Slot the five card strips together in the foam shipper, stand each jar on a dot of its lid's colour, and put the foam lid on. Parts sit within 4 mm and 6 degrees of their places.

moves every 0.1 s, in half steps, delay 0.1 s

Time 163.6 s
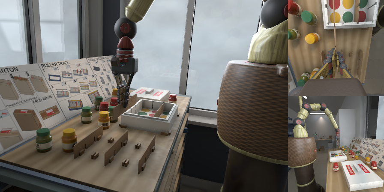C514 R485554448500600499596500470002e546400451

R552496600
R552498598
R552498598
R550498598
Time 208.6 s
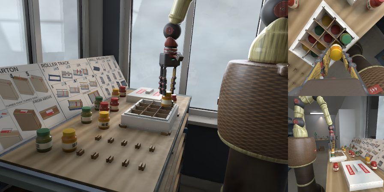C514 R533551499500600500589500546040e570386483

hold
R504508499
R504524501
R504536501
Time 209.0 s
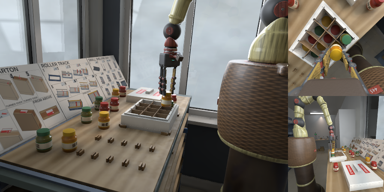C514 R533552499500600500589500546040e569386483

R502538502
R502542500
R502542500
R504532499
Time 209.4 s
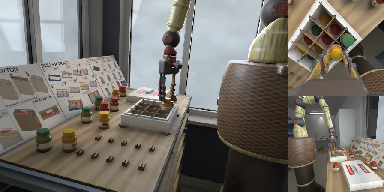C514 R533561499500600500589500546040e564393486

R504518501
R502506502
hold
hold
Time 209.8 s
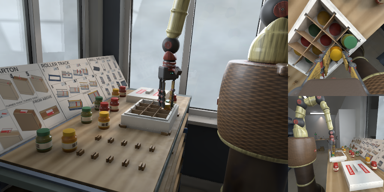C514 R533567499500600500589500546040e561398487

R504498499500500500512
hold
hold
hold
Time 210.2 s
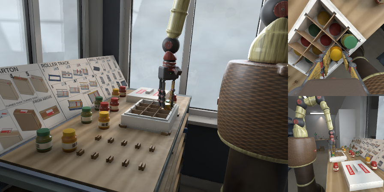C514 R533567499500600500589500546040e561398487

hold
hold
hold
hold
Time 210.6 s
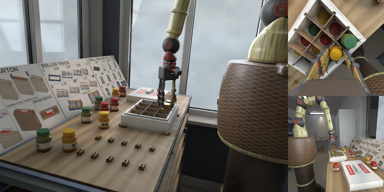C514 R533567499500600500589500546052e561398487

R502486502
R502464502
R503450510
R507448525
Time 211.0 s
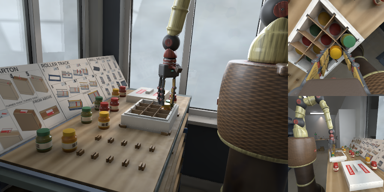C514 R533563499500600500589500546052e562395486

R517460550500500500508
R523474582
R530486605
R534494614
